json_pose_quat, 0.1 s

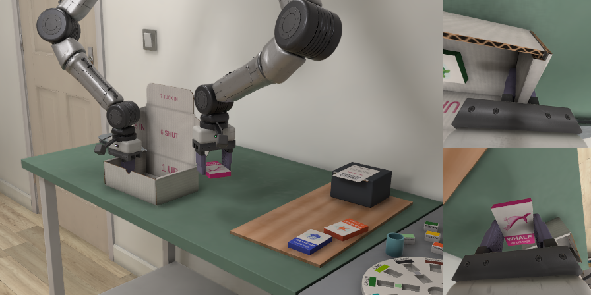R -95 -198 918, 0 0 -100, -92 40 0, 54. L -110 152 823, 0 0 -100, -2 100 0, 9. Base. Camera -997 -1097 1339, 69 67 -28, 70 -72 1
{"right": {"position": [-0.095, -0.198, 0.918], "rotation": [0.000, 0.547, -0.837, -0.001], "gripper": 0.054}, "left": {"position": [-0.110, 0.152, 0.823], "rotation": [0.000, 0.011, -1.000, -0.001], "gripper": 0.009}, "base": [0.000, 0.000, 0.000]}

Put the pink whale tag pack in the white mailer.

{"right": {"position": [-0.103, -0.148, 0.920], "rotation": [0.000, 0.601, -0.799, -0.001], "gripper": 0.050}, "left": {"position": [-0.109, 0.151, 0.819], "rotation": [0.000, 0.009, -1.000, 0.000], "gripper": 0.007}}
